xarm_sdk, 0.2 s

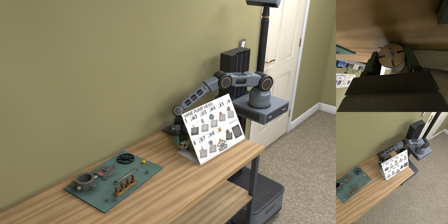R -59 -636 38, 42 -29 -86, 11 96 -27, 58. Base. Camera 1197 -1888 1097, -66 61 -43, 68 73 -2
arm.set_servo_cartesian([-58.6, -635.6, 38.2, -162.5, 25.4, -178.7])
arm.set_gripper_position(520)
base.move(0.0, 0.0, 0.0)

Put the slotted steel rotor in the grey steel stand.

arm.set_servo_cartesian([-58.5, -636.6, 77.0, -162.1, 25.5, -179.0])
arm.set_gripper_position(430)
